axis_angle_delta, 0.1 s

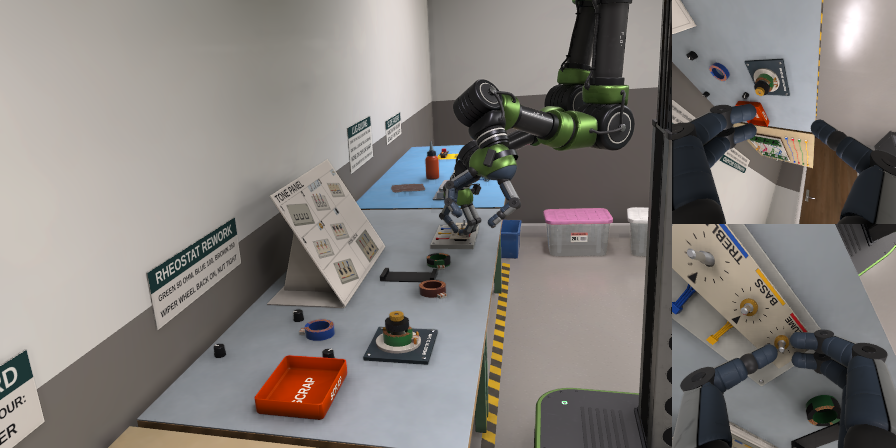R 443 34 33, -2 0 -100, -84 54 1, 13, tips 0 -15 130, 12 15 131, -12 15 131. L 345 558 229, 31 39 -87, -94 24 -23, 56, tips 0 37 134, 12 -36 136, -12 -36 136. Base. Camera 213 1723 572, 32 -91 -28, -95 -31 -9

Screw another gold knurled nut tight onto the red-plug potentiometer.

right position: 0.1 -0.1 -0.4; rotation: 0.01 -0.04 1.00 22.5; gripper: 1.3; thumb: 0.0 0.0 0.0; index: 0.0 0.0 0.0; middle: 0.0 0.0 0.0
left rotation: 0.33 -0.94 0.01 0.1; gripper: 5.5; thumb: 0.0 -0.1 0.0; index: 0.0 0.0 0.0; middle: 0.0 0.0 0.0
base: 0.0 0.0 0.0
